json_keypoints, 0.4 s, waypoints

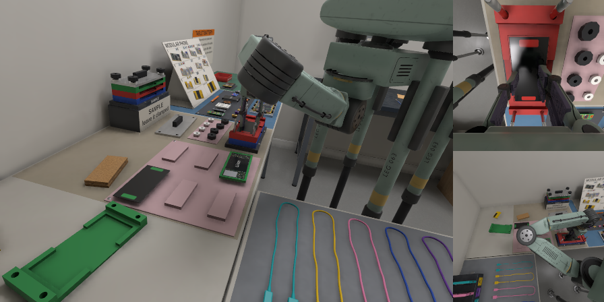R 366 -237 61, 0 0 -100, 72 -69 0, 37. Base. Camera 867 466 381, -45 -76 -46, -88 47 9
{"arm": {"points": [365.4, -236.2, 180.6, 345.1, -217.0, 60.5, 386.2, -256.2, 60.7]}, "base": [0.0, 0.0, 0.000]}

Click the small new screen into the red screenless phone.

{"arm": {"points": [389.6, -232.0, 213.1, 357.0, -202.0, 93.0, 422.8, -262.8, 93.3]}, "base": [0.0, -0.1, 0.000]}
